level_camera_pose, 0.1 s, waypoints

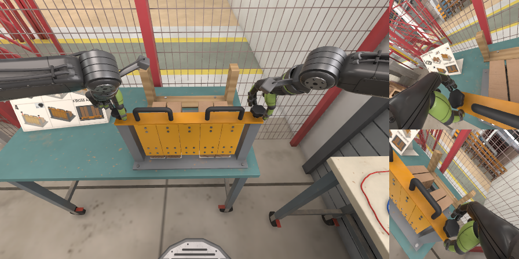R 206 378 402, 2 100 0, -33 1 94, 53, tips 15 13 124, 24 81 126, 7 81 126, -10 40 65, -21 39 59. L -243 379 396, 0 100 2, 66 1 -75, 53, tips 15 -13 124, 23 -81 125, 6 -81 125, -10 -40 66, -22 -39 59. Base. Head 0 50. Camera 685, 0 77 64, 100 0 0
R551595350502600500467501594053t500500500i500500500m500500500r500500500l500500500 L439595349500600502566501425053t500500500i500500500m500500500r500500500l500500500 B500500500 E500500

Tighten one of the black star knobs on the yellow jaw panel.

R551594351501600500429501570054t500499500r499500500 L439595349501600501593500463053t500501500m500499500l501500501 E503499
